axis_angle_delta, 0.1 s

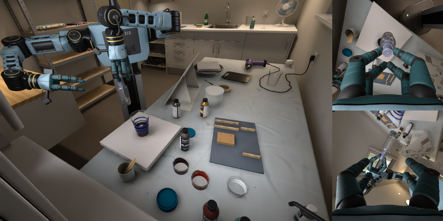R 419 -247 334, 19 96 -22, -87 6 -48, 75, tips 18 -46 131, 19 45 131, -19 45 131, -19 -45 131. L 466 -56 346, -1 1 -100, -94 33 1, 15, tips 19 15 130, 19 -15 130, -19 -6 131, -19 4 131. Base. Camera 1125 -91 602, -78 25 -57, 34 94 -6

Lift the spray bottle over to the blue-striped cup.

right position: 1.9 0.6 -2.1; rotation: 0.53 0.70 -0.48 11.6; gripper: 7.5; thumb: 0.0 0.0 0.0; index: 0.0 0.0 0.0; middle: 0.0 0.0 0.0; ring: 0.0 -0.1 0.0
left position: 1.1 -3.9 -2.6; rotation: -0.05 -0.20 -0.98 3.1; gripper: 0.0; thumb: 0.0 -1.3 -0.5; index: 0.0 2.1 -0.9; middle: 0.0 2.2 -1.3; ring: 0.0 -2.2 -1.3
base: 0.0 0.0 0.0
